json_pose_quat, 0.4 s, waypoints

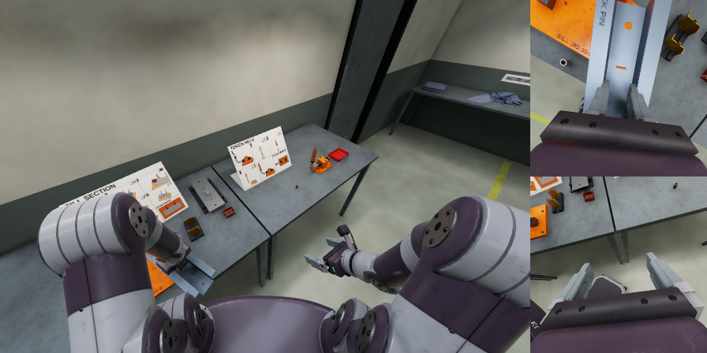R 294 -175 1111, 55 41 -73, 59 -81 -1, 94. L 270 336 1029, 17 29 -94, 87 -50 0, 33. Base. Camera 23 4 1710, 73 2 -69, 3 -100 0
{"right": {"position": [0.294, -0.175, 1.111], "rotation": [0.116, -0.885, -0.288, -0.347], "gripper": 0.094}, "left": {"position": [0.270, 0.336, 1.029], "rotation": [0.087, -0.852, -0.494, -0.149], "gripper": 0.033}, "base": [0.000, 0.000, 0.000]}

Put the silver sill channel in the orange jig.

{"right": {"rotation": [0.116, -0.885, -0.288, -0.346]}, "left": {"position": [0.242, 0.367, 1.032], "rotation": [0.117, -0.765, -0.618, -0.137], "gripper": 0.046}}
